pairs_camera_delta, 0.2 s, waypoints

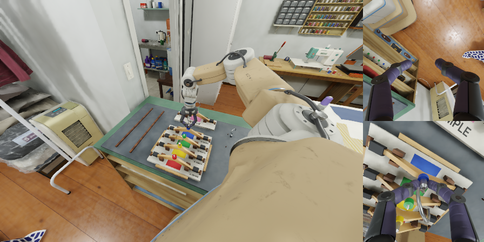R 44 25 751, 0 73 68, 100 -5 6, 11, tips 0 -14 146, 0 13 147. L -434 328 264, 0 73 68, -91 29 -31, 41, tips 0 29 146, 0 -29 146. Base. Head -48 43. Camera 648, 0 -73 -68

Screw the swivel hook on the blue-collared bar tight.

R: position x=+0 y=+1 z=+0 grip=-11 thumb thumb_x=+0 thumb_y=+6 thumb_z=-3 index index_x=+0 index_y=-11 index_z=-6 | L: position x=+0 y=+0 z=+0 index index_x=+0 index_y=-1 index_z=+0
